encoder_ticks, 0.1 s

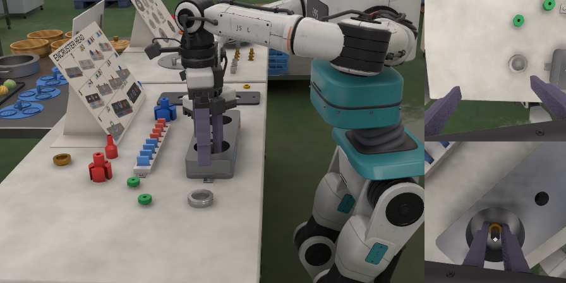R joints 81 -4 -88 77 -99 91 -40, 426 91 27, 0 0 -100, -87 -50 0, 22. L joints 113 61 -103 97 102 -96 35, 461 350 173, 1 0 -100, 0 -100 0, 128. Torso joints 359. Base. Camera 503 1374 633, -6 -91 -41, -100 8 -4
2969,2007,1049,2919,916,3078,1594,22,3336,2746,877,3150,3204,956,2445,128,359,0,0,2048

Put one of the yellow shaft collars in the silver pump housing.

2969,2007,1050,2920,916,3078,1594,37,3336,2746,877,3150,3204,956,2445,128,359,0,0,2048
